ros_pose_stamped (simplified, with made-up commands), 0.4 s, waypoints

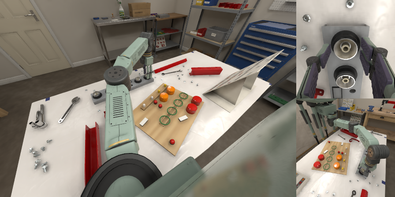R 812 -352 60, -1 1 -100, -100 -5 1, 55. Base. Head -29 48. Camera 225 -38 505, 59 -32 -74, -48 -88 0
pose: {position: {x: 0.8118, y: -0.3519, z: 0.0595}, orientation: {x: 0.725, y: -0.689, z: -0.005, w: 0.001}}
gripper: {position: 0.0552}
base: {forward: 0.0000, left: 0.0000, turn_left: 0.000}
head: {pan: -0.504, tilt: 0.834}

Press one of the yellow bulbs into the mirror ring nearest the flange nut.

pose: {position: {x: 0.7886, y: -0.3617, z: 0.0932}, orientation: {x: 0.725, y: -0.689, z: -0.005, w: 0.001}}
head: {pan: -0.502, tilt: 0.833}
